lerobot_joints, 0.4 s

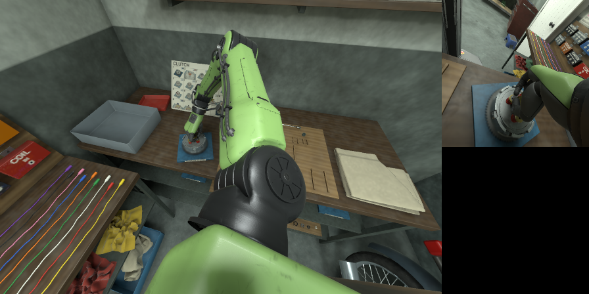R joints -61 116 74 55 46, 393 -472 95, 1 -4 -100, 20 98 -3, 0, tips 15 36 108, 20 56 109, 6 44 70, -10 41 62. Torso joints 763. Base. Head -66 52. Camera 79 -68 661, 25 -56 -79, -91 -41 0
{"j1.pos": -61.5, "j2.pos": 116.5, "j3.pos": 73.7, "j4.pos": 55.2, "j5.pos": 46.3, "grip.pos": 0, "thumb_x.pos": 14.9, "thumb_y.pos": 36.1, "thumb_z.pos": 108.0, "index_x.pos": 19.6, "index_y.pos": 56.1, "index_z.pos": 109.3, "middle_x.pos": 6.4, "middle_y.pos": 44.1, "middle_z.pos": 70.4, "ring_x.pos": -9.9, "ring_y.pos": 41.5, "ring_z.pos": 62.1, "t1.pos": 762.6, "forward.pos": 0.0, "left.pos": 0.0, "turn_left.pos": 0.0, "pan.pos": -66.0, "tilt.pos": 52.1}

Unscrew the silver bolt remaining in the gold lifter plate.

{"j1.pos": -61.5, "j2.pos": 116.5, "j3.pos": 73.8, "j4.pos": 55.0, "j5.pos": 46.3, "grip.pos": 1, "thumb_x.pos": 10.5, "thumb_y.pos": 34.3, "thumb_z.pos": 105.6, "index_x.pos": 26.5, "index_y.pos": 58.4, "index_z.pos": 108.1, "middle_x.pos": 6.3, "middle_y.pos": 44.1, "middle_z.pos": 70.5, "ring_x.pos": -9.9, "ring_y.pos": 41.5, "ring_z.pos": 62.2, "t1.pos": 762.5, "forward.pos": 0.0, "left.pos": 0.0, "turn_left.pos": 0.0, "pan.pos": -66.0, "tilt.pos": 52.1}
